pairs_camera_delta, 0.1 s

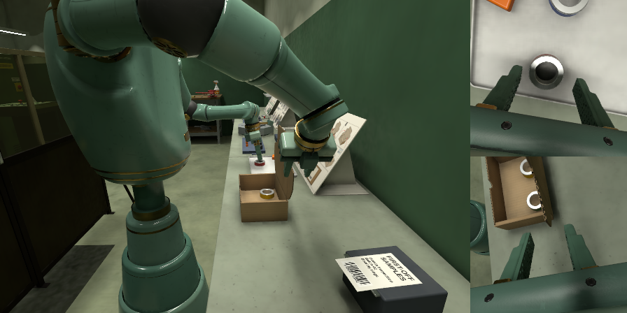R 152 37 626, -1 59 81, 100 0 1, 40. L 112 -8 1188, 23 92 31, 0 31 -95, 66. Base. Camera 419, -3 -95 -31

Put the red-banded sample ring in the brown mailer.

R: position x=+0 y=+0 z=+0 rotation rx=+0.0 ry=+0.1 rz=+0.0 | L: position x=+2 y=+28 z=+9 rotation rx=+0.1 ry=+0.0 rz=-0.1 | base forward=+0 left=+0 turn_left=+0.0
